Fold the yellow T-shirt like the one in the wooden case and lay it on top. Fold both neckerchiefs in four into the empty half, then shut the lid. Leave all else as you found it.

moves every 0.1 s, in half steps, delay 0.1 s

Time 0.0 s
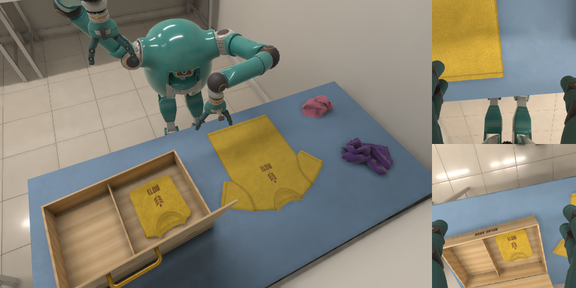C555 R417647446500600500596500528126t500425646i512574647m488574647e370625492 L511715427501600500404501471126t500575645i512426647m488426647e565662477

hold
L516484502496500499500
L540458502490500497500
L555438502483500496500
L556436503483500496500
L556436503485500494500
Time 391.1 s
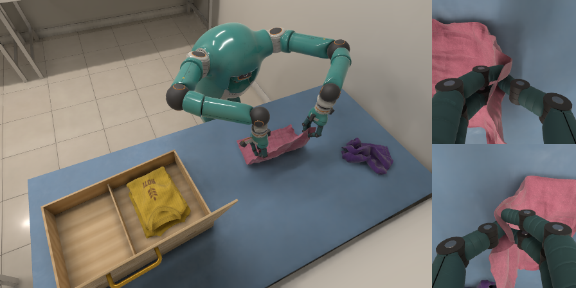C555 R560723398519598498461510591000t500498642i512505645m488503644e476666417 L620724425500599489541490409000t500502641i512496644m488495645e649665500

R493510534497502508500 L493512530502502497500
R492512539497502508500 L492512531502502497500
R490516542497504508500 L491514533501504498500
R488518541 L490518535
R490518542e492492504 L492520536500502500500
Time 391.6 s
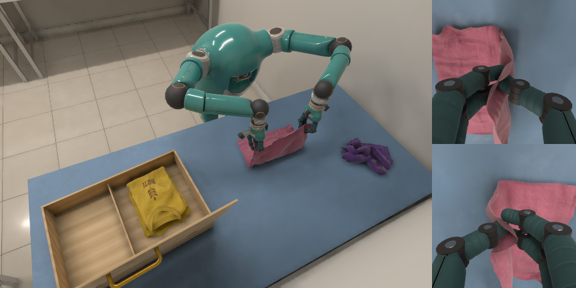C555 R557726409513599494462510592000t500498642i512505645m488503644e475665418 L617728434502599490539490408000t500502641i512496644m488495645e653665505

R490520542502502501500i500481490e490496503 L493520534e513496519
R489518539500504500500e492502501 L491520533500502500500
R490520535t500520487e492502501 L491518530500504500500
R491518533503502500500 L495518528
R492514531503502500500 L494514525503502500500
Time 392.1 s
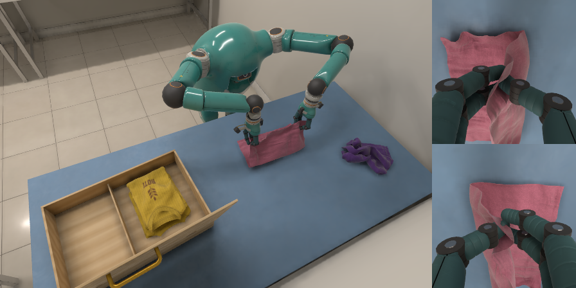C555 R554732419513599494464510593000t500498642i512505645m488503644e473664418 L615733443502599489537489408000t500502641i512496644m488495645e656665510

R493512527 L495512521503502500500
R494510518500502500500 L497510515
R495508514 L498508513
hold
hold
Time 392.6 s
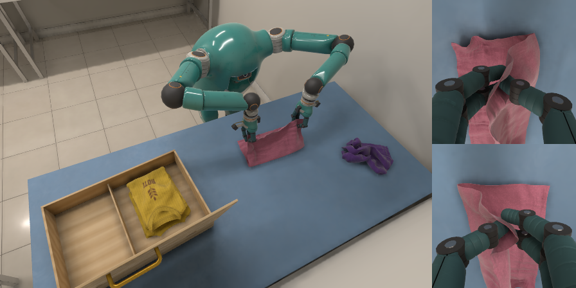C555 R553734424513599495466510593000t500498642i512505645m488503644e472665418 L614736447502600490536490407000t500502641i512496644m488495645e658666512

hold
hold
hold
hold
hold
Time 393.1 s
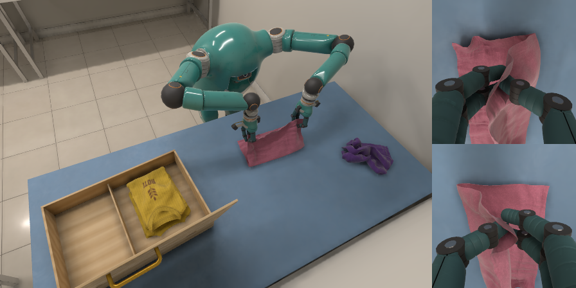C555 R553734424513599495466510593000t500498642i512505645m488503644e472665418 L614736447502600490536490407000t500502641i512496644m488495645e658666512

hold
R503500500 L501500498
R505500496 L502500497 B498500499
R509500491 L506500495 B495501497
R508500489499498502500 L509500491 B493502496
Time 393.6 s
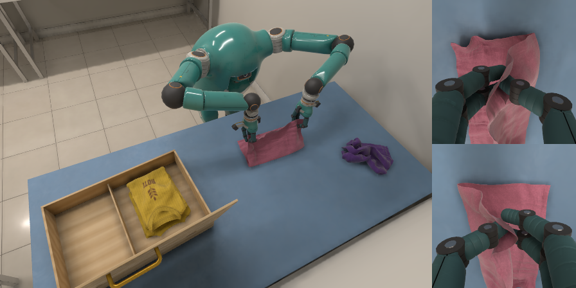C555 R553734423513599495466509594000t500498642i512505645m488503644e472665419 L614736447502600491536491407000t500502641i512496644m488495645e657666512

R512500487 L511500491498498499500 B491502495
R516500482500498500500 L515500486 B489502495
R518500478 L516500484500498500500 B488502494
R519500477498498499500 L517498483500496500500 B487503493
R522500476498496499500 L520500482 B486503492
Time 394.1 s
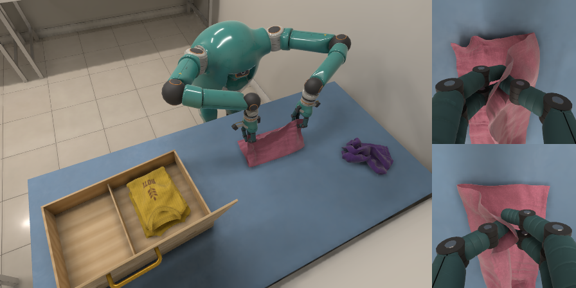C555 R553734423513599494466510593000t500498642i512505645m488503644e472666425 L614736447502599490536490407000t500502641i512496644m488495645e654667514

R523500475500496500500 L521500481500496500500 B485503492
R523500475 L520500482 B485503491
R521500473500498500500 L518500481500498500500 B485503491
R521500473498496499500 L520500480500498500500 B485503492
R521500473 L518500481498496499500 B486503493
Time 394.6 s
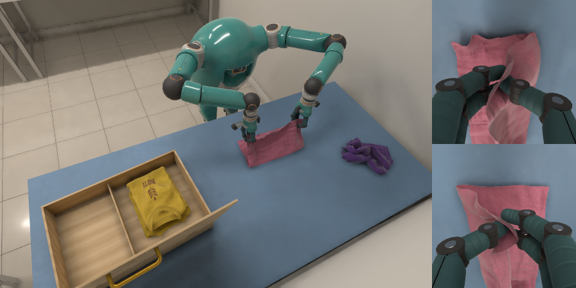C555 R553734424513599494466510593000t500498642i512505645m488503644e471668434 L614736447502600490535490407000t500502641i512496644m488495645e650668516

R521500478500498500500 L517500483 B487503493
R517500480499498502500e523494499 L516500484500498500500 B488502494
R514500483499498502500 L514500488 B490502495
R512498487500498500500 L510500490500498500500 B492502496
R508500489 L509500491 B494501496
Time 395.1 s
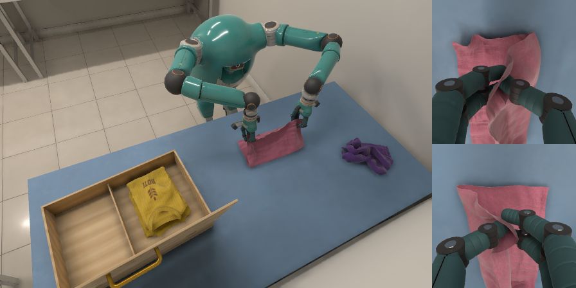C555 R553734424513599494466510593000t500498642i512505645m488503644e472668440 L614736447502599490535490407000t500502641i512496644m488495645e647669519

R506502492 B496501497
L502500497
hold
hold
hold
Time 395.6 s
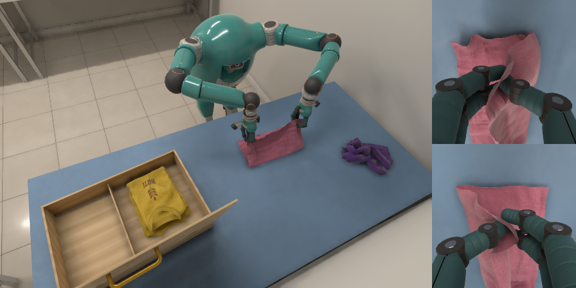C555 R553734424513599494466510594000t500498642i512505645m488503644e472668441 L614736447502599490535490407000t500502641i512496644m488495645e647669519

hold
hold
hold
hold
hold
R498504503497500500500 L499504504498500499500
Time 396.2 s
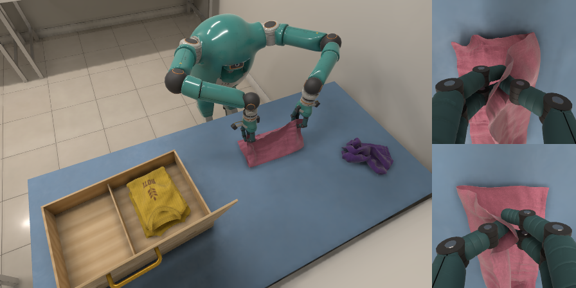C555 R552734424513599494466510594000t500498642i512505645m488503644e472668441 L614736447502599490535490407000t500502641i512496644m488495645e647669519

R498506506496500499500 L497508508497500498500
R497510510494500498500 L497510510492498497500
R496514512491500499500 L496514512491498496500
R495518514487500498500 L496518517489500495500
R494518515485500497500 L495520521487500493500
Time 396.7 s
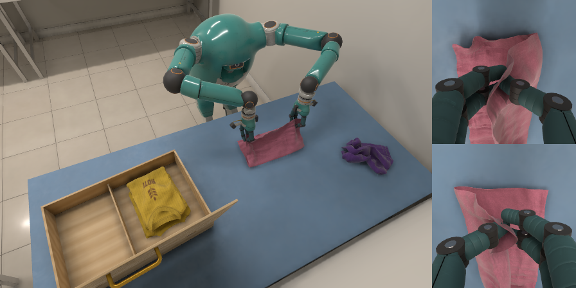C555 R552737426514598486466518593000t500498642i512505645m488503644e470668441 L613739450505598483535482408000t500502641i512496644m488495645e649670522

R493520520485498497500 L494522523487498493500
R495522521485498497500 L494524523486498492500
R493526520484500498500 L493524524484498491500t500481488
R492526521482500497500 L493526524483498493500
R493526520482500494500 L492528521485498494500
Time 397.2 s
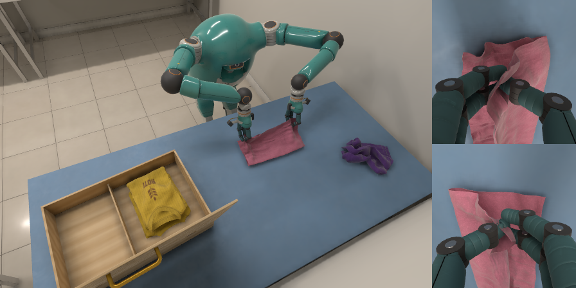C555 R550743431517594471467533588000t500498641i512505645m488503644e468669441 L611745456512594469535467412000t500502641i512496644m488495645e653671527

R493526517483500493500 L493526517485498494500
R494526515485500494500 L495524514484500491500
R495524514485500494500e505510496 L495524514484500491500
R495522514485500494500 L495522514485500494500m500519489
R496518512486500495500 L495520514486500495500e505510503
